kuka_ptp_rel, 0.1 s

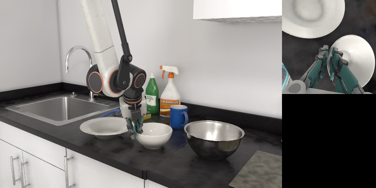R joints -43 58 161 17 68 123, 475 515 69, 9 46 -89, 98 9 15, 12. Torso joints 327. Camera 377 -403 412, 13 97 -22, 99 -13 0

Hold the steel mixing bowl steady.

PTP_REL {A1 0.02, A2 -1.36, A3 -0.86, A4 0.01, A5 -0.01, A6 -0.03}
GRIP(0.0)
